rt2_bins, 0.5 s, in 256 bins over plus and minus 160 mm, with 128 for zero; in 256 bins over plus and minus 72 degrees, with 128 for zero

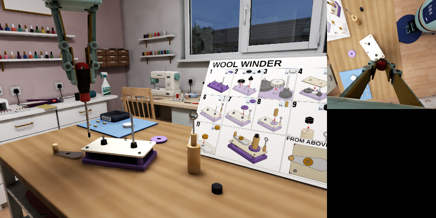R 582 162 245, 0 0 -100, -88 48 0, 31. Base. Camera 208 -296 270, 84 49 -22, 50 -87 -4

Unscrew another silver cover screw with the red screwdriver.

0 121 133 117 128 128 77 255 128 128 128
